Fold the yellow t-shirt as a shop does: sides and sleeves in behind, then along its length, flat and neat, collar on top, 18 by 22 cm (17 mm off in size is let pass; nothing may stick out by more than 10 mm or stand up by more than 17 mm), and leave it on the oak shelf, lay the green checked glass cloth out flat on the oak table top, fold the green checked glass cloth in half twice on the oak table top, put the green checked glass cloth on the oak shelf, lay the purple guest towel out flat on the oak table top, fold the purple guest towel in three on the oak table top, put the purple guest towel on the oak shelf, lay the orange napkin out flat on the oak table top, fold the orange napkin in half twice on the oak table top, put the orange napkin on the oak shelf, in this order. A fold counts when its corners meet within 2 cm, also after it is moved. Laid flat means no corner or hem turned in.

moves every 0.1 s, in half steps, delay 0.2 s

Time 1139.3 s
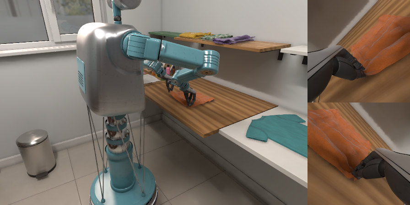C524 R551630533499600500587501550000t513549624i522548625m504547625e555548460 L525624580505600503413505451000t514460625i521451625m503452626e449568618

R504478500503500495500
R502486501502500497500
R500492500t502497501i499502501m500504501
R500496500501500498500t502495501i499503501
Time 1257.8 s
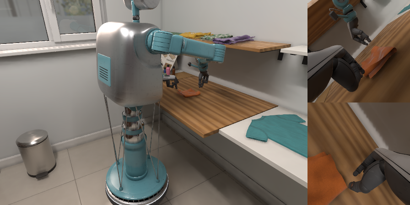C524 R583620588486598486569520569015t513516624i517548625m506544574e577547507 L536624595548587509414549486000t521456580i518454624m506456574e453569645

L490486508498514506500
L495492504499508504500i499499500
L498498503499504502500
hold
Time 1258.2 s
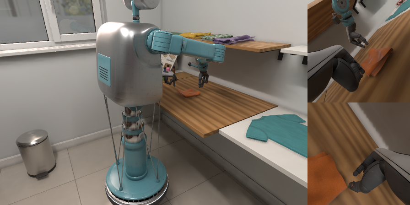C524 R583620588486598486569520569015t513516624i517548625m506544574e577547507 L533620597543590501410543499000t521456580i518453624m506456574e448560651

hold
Li500498501
hold
Lt500499507i499490503m500500504
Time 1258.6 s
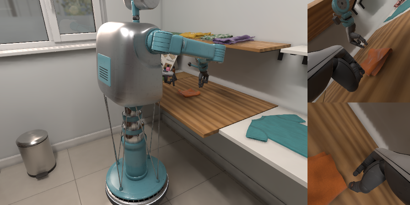C524 R583620588486598485569520569015t513516624i517548625m506544574e577547507 L532620597543590500410543500000t521456580i518455624m506456574e447559651

Lt498507528i499471505m499499520
Lt496531542i501455503m498478542
Lt495550535i503457499m498445545
Lt496548516i505466495m499446529
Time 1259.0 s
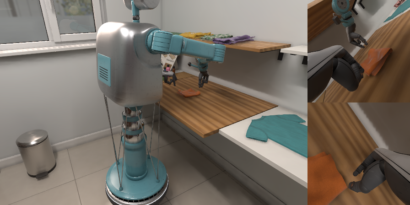C524 R583620588486598486569520569015t513516624i517548625m506544574e577547507 L532620597543590500410543500000t520456590i517443627m506457581e447559651

Lm500461509
Lt500512497m500482500
hold
Li500496499m500496499
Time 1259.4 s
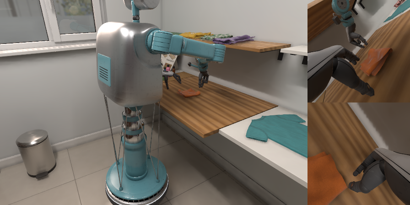C524 R583620588486598486569520569015t513516624i517548625m506544574e577547507 L532620597543590500410543500091t515507624i521400626m504402626e447559651

hold
Lt500501500
hold
Rt501507498
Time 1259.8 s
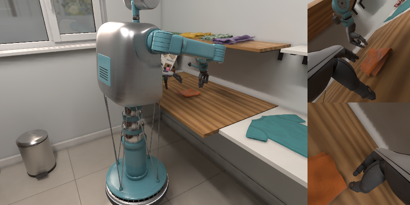C524 R583620588486598486569520569015t513516624i517548625m506544574e577547507 L532620597543590500410543500096t515512623i521395624m504394625e447559651

Rt505524481
Rt507527460
Rt506519463
Rt503504478i500499500
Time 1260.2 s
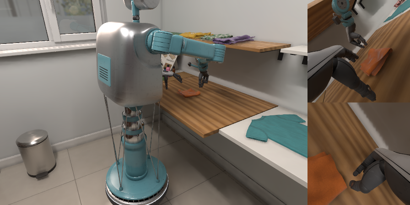C524 R583620588486598486569520569005t515526620i517548625m506544574e577547507 L532620597543590500410543500096t515513623i521394624m504394625e447559651

Rt501500490
Rt500500495i500499500
Rt500500498
Rt500501498i500501500
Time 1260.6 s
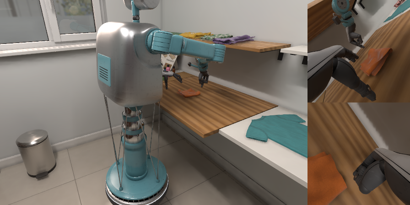C524 R583620588486598486569520569000t521544584i517547624m506544574e577547507 L532620597543590500410543500096t515512623i521394624m504394625e447559651

Lt500498500i500505501m500502500
R499500502t500500499 L500500500502502501500t500493501i500511501m500508500
R498500503500498500500 L502500501502504501500t500488501i500515501m500512500
R497498508499496502500 L505498503502510501500t500485501i500512500m500512500
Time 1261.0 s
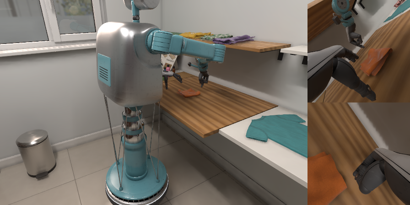C524 R583620588486598486569520569000t521544581i517547624m506544574e577547507 L532620597543590500410543500096t515512623i521395625m504394625e447559651

R498498510499494502500 L508496506503516502500t500486500i500512500m500512500
R497496515500494500500 L510496507503522502500t500487500i500512500m500512500
R494496515500492500500 L511496508504524505500t500487500i500512500m500512500
R493496517499490502500 L513494509504526505500t500494500i500505500m500512500
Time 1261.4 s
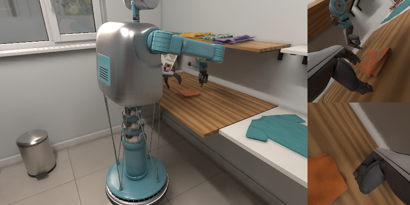C524 R583620589485598485567521571000t521544581i517548624m506544574e576547508 L533620598542591498409542507070t516496624i521412625m504408625e448556652

R496496517499492502500 L513494506505526503500t500496500i500504500m500505500e518462510
R495496518499492502500 L511494508505526503500t500497500m500505500e524458507
R495496518500490500500 L513494506505526503500e528456505
R496496517500490500500 L513494509505526503500t500499500i500502500m500501500e528458502
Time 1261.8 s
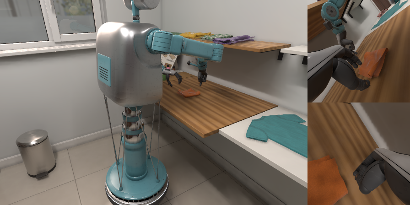C524 R582619593485597483563522574000t521544581i517548624m506544574e575547512 L536619600538592494411539525048t516486624i521423625m504422625e450549654

R494498515499492502500 L513496509505526503500t500492499i500506499m500503499e526464501
R493498517499492502500 L513496509505526503500t499500500i500501500m500501500e524468500
R495498518498492499500 L513496506504526505500t500499500i500498500e524478497
R495496518500490500500 L511496505505526503500e519484497
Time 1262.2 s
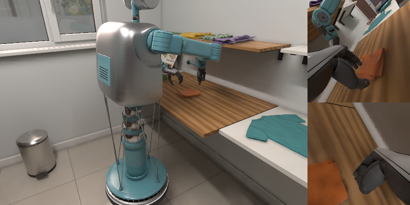C524 R581618596486597482557523578000t521544581i517548624m506544574e574547515 L538618601535593490417535544042t516482624i521426625m504425625e456541655

R493498517499490502500 L512498504503526502500m500499500
R492500519499490502500 L510506500504526501500
R491502520499490502500 L508512496506526499500
R489504519500490503500 L505514493504526498500e499536494
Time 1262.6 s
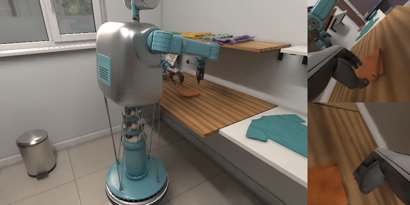C524 R579617600487597480552524582000t521544581i517548624m506544574e572547519 L541617602530595487427532560041t515481624i521424625m504425625e460538654

R489504519500490503500 L503516492504526498500e500540493
R489506519499490504500 L503518492506524499500e504536491
R489506519499490504500 L506516492506526499500e512528489
R488506521500490503500 L507516490504526498500e516524487
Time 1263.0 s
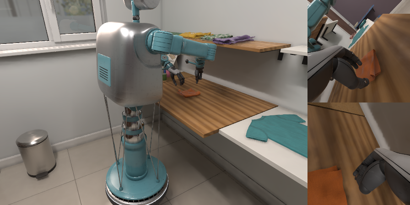C524 R577618604487597478545525586000t521544581i517548624m506544574e569548523 L542620601528595484440530574042t515481624i521424625m504424625e460544653

R489504519500490503500 L507516490504526498500
R490502518500490503500 L504516491504524498500
R491504516499492502500 L503516492504520498500
R494504513 L503510495504514498500
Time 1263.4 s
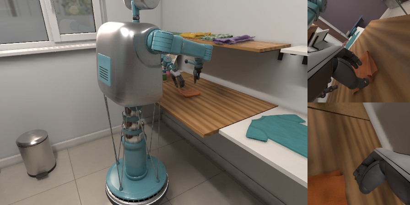C524 R575619608486596477538527589000t521544581i517548624m506544574e565549528 L543623599526595483456528586042t515481624i521424625m504424625e464550650

R496502509500498500500 L501506496503508500500
R500500503500498500500 L501502498500504500500
hold
hold
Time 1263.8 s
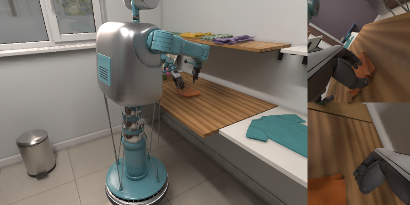C524 R573620611486596476534527590000t521544581i517548624m506544574e562550531 L543626598525595482467526591042t515481624i521424625m504424625e467552648

hold
R500500500 L504498501497500500500
L509498501493498500500
L514500500490498498500
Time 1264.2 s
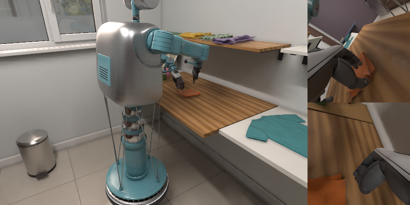C524 R573620611486596476533527590000t521544581i517548624m506544574e562550531 L543626597525595481467526591042t515481624i521424625m504424625e467553648

L517500500488498496500
L517498500487498498500
L515500496488498499500
L512504494493498500500e501524488
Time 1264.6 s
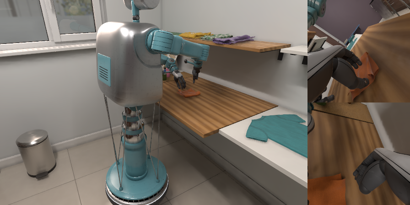C524 R573620611486596476533527590000t521544581i517548624m506544574e562550531 L547626597526593474466534588042t515481624i521424625m504424625e467556647

L510504490496498499500e498524489
L509506487497498498500
L507506486497496498500
L504506488
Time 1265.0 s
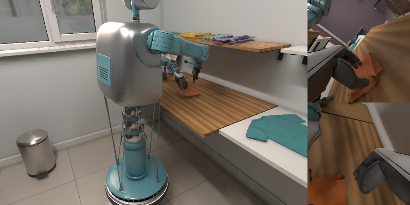C524 R573620611486596476533527590000t521544581i517548624m506544574e562550531 L549626595527591469465539585042t515481624i521424625m504424625e468561644

L496502488498498499500
L491502489
L487502491
L485500490500498500500
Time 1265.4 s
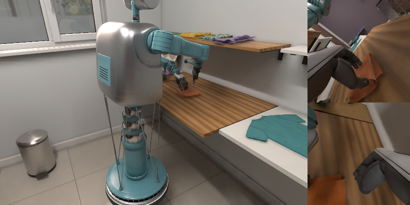C524 R573620611486596476533527590000t521544581i517548624m506544574e562550531 L549627593529591469464541584042t515481624i521424625m504424625e467563643

L487500491
L484500491
L484500491
L484500491500498500500
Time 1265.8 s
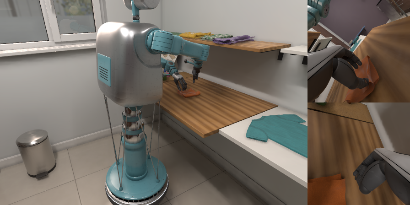C524 R573620611486596476533527590000t521544581i517548624m506544574e562550531 L546627591529590469463541584042t515481624i521424625m504424625e465563644

L484498491
L484498491
L486500493
L486500493500498500500
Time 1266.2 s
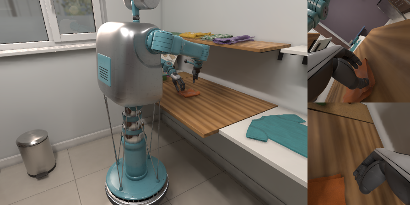C524 R573620611486596476533527590000t521544581i517548624m506544574e562550531 L543627589529591469462541583042t515481624i521424625m504424625e462563645

L483496496
L486494500502498501500
L486494502503500502500
L488494506505500503500
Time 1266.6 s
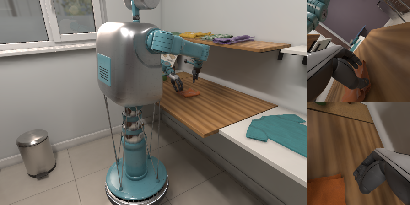C524 R573620611486596476533527590000t521544581i517548624m506544574e562550531 L540626588530591470461540583042t515481624i521424625m504424625e459563647

L493494510506500502500
L496498512508500503500
L499500516507500505500
L500500517507500505500
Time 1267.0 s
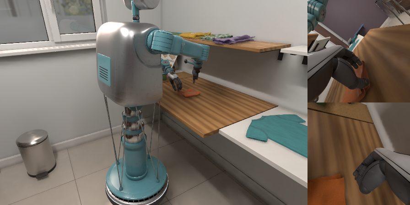C524 R573620611486596476533527590000t521544581i517548624m506544574e562550531 L538625589528592474461536585042t515481624i521424625m504424625e458559649

L500502517506500502500
L500502514506502502500
L500502510
L501500506503500502500
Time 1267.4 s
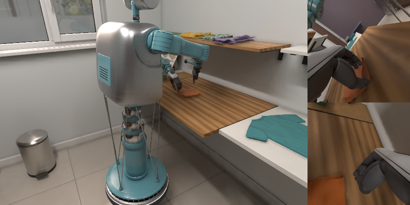C524 R573620611486596476533527590000t521544581i517548624m506544574e562550531 L537626593526594478460531586042t515481624i521424625m504424625e459556650

L500500503
hold
hold
L502498501499498502500
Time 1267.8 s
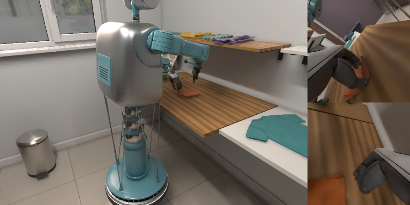C524 R573620611486596476533527590000t521544581i517548624m506544574e562550531 L537626594525595480460529587042t515481624i521424625m504424625e460555650

L502498501498494503500
L503496502497488508500
L505494503498484513500
L505492503497480518500
L507490505496476519500
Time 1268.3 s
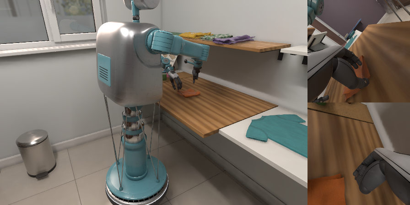C524 R573620611486596476533527590000t521544581i517548624m506544574e562550531 L538625595523595479455529584042t515481624i521424625m504424625e460554650

L505490506495476518500
L505490506495476518500
L505492506493474520500e523458502
L507492505495474518500
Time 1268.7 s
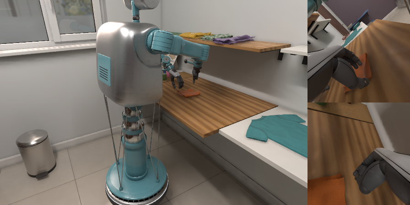C524 R573620611486596476533527590000t521544581i517548624m506544574e562550531 L539623596513597480438524575042t515481624i521424625m504424625e463548651

L507496505494474515500
L504498505493474514500
L502500504489472512500
L504502505490472510500
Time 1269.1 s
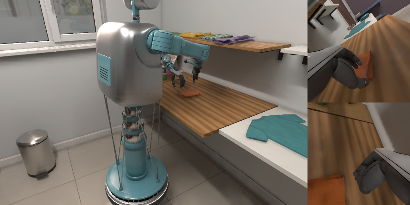C524 R573620611486596476533527590000t521544581i517548624m506544574e562550531 L540622597505597477422518560042t515481624i521424625m504424625e468540651

L502502504490472510500
L503502502490472510500
L503502502490470510500
L502502504492470509500
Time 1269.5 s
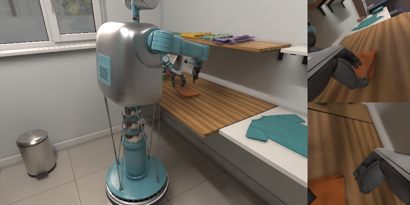C524 R573620611486596476533527590000t521544581i517548624m506544574e562550531 L540622597502596471410514542042t515481624i521424625m504424625e470535651

L502502504492472509500
L504504505490472510500
L502504504490472510500
L502502504490472510500
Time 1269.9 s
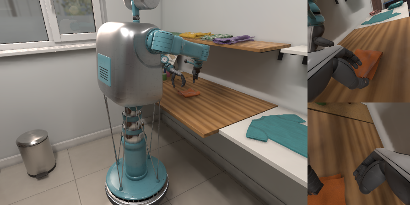C524 R573620611486596476533527590000t521544581i517548624m506544574e562550531 L541623598502593464403510520042t515481624i521424625m504424625e474530649

L502502504493474510500
L502502504494478508500
L502502501495486507500
L500500500496492502500
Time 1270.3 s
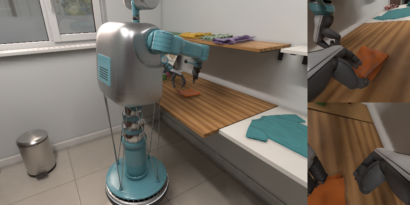C524 R573620611486596476533527590000t521544581i517548624m506544574e562550531 L541623599503591458400503499042t515481624i521424625m504424625e478526647

L500500500499496502500
hold
hold
hold
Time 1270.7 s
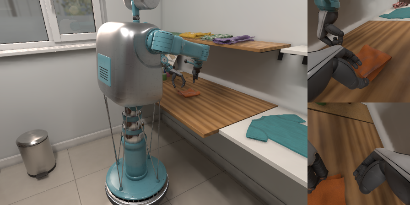C524 R573620611486596476533527590000t521544581i517548624m506544574e562550531 L541623599504590456400500491042t515481624i521424625m504424625e479525646

L500502500501502498500
L500502500503504500500
L498504499506508499500
L500506497511512498500
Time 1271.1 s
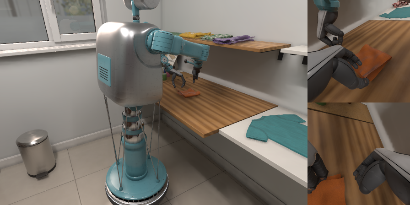C524 R573620611486596476533527590000t521544581i517548624m506544574e562550531 L541623599504590457400500492042t515481624i521424625m504424625e479525646

L499508494514514498500e509500494
L500508493515516496500
L499510494515518496500e509502494
L499510494514518498500e510500492
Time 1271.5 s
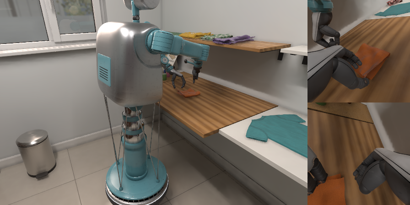C524 R573620611486596476533527590000t521544581i517548624m506544574e562550531 L541625598502593463400502500042t515481624i521424625m504424625e481525644

L499510494514516498500e510502492
L498510496511514498500e510502492
L500512497508510499500e505506496
L500512500
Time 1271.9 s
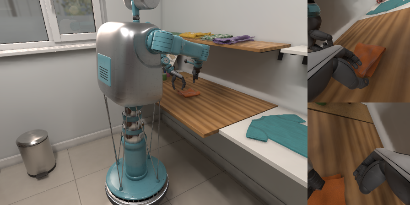C524 R573620611486596476533527590000t521544581i517548624m506544574e562550531 L541627598500596473401503513042t515481624i521424625m504424625e483525643

L500512500503502500500
L500510500
L500508500
L500504500
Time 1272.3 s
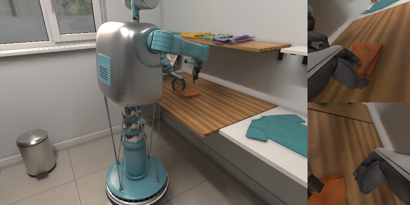C524 R573620611486596476533527590000t521544581i517548624m506544574e562550531 L541629597499597477402503518042t515481624i521424625m504424625e484527642

hold
hold
L503500500t500495500i500505500m500505500
L506500499
L508500499i500505500m500505500
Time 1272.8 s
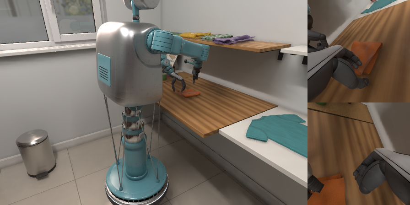C524 R573620611486596476533527590000t521544581i517548624m506544574e562550531 L541630597499597477402503518041t515481624i521424625m504425625e485528642

L508500499t500496500i500505500m500505500
L507500497i500505500m500505500
L507500497t500496500i500505500m500505500
L508500499t500496500i500505500m500505500
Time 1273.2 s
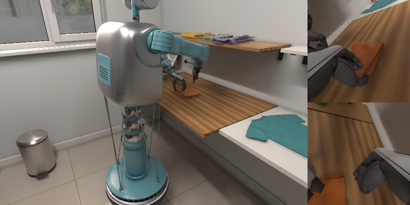C524 R573620611486596476533527590000t521544581i517548624m506544574e562550531 L542630597499597477402503518029t515476624i521431625m504431625e486528641

L507500500t500496500i500505500m500505500
L507500500t500496500i500505500m500505500
L507500497t499496500i500505500m500505500
L507500497t499496500i500505500m500505500e510496492
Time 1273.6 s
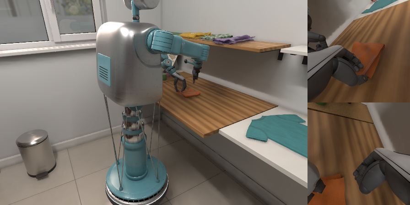C524 R573620611486596476533527590000t521544581i517548624m506544574e562550531 L544630597499597477402503518019t516471624i521437625m504438625e487528641

L507500497t500496500i500505500m500505500e510496492
Lt500495500i500505500m500505500e505498496
Lt500495500i500506500m500505500
Lt500495500i500506500m500505500
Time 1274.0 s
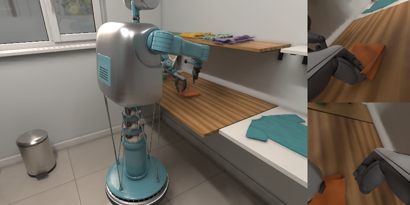C524 R573620611486596476533527590000t521544581i517548624m506544574e562550531 L546630596499597477402503518008t515467624i521443626m504444625e488528639

L500500500t500495500i500506499m500505500
Lt500495500i500506498m500505500
Lt500493499m500505499
Lt501490497i499507498m500504498
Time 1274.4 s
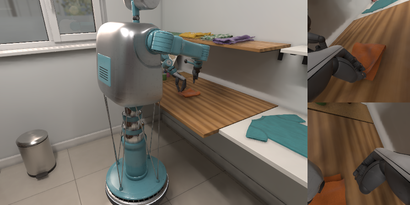C524 R573620611486596476533527590000t521544581i517548624m506544574e562550531 L546630596499597477402503518000t515463625i521449626m504449626e488527639

Lt502475490i498516493m501509495
Lt504463481i496525487m501513492
Lt505460478i497527485m501514492
Lm500509494
hold
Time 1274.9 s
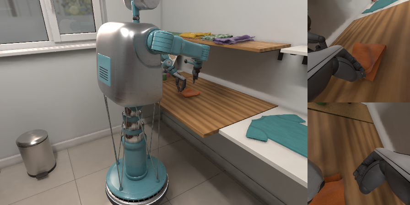C524 R573620611486596476533527590000t521544581i517548624m506544574e562550531 L545630596499597477402503518000t514461625i519449626m505455624e488527639

Li496526486
hold
hold
L500500500i496526485m500508496
